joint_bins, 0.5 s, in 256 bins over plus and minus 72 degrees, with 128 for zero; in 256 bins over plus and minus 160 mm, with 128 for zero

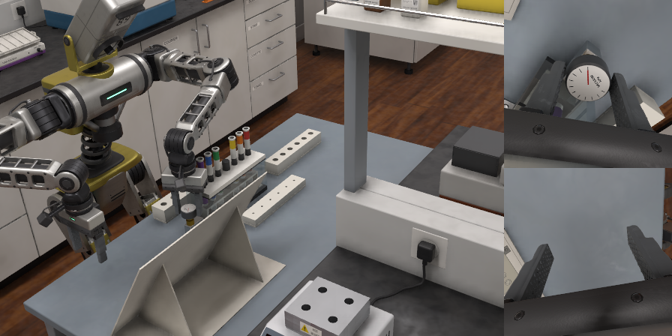R joints 120 78 -122 110 -85 86 -59, 380 -380 121, 0 0 -100, -100 0 0, 80. L joints 97 -3 -105 76 -79 77 12, 425 -83 81, -1 0 -100, -91 -42 1, 49. Torso joints 414. Base. Camera 1506 -1112 1071, -55 66 -51, 79 60 -7

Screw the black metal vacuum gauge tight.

128 128 128 128 128 128 128 187 129 128 127 128 129 127 130 89 128 128 128 128
